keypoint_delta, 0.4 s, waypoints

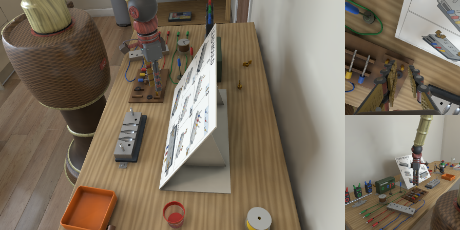R -118 601 754, -1 100 0, 35 0 -94, 24. Camera 672, -7 71 70, 99 10 0

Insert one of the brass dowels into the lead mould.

R501527500508501478491501523
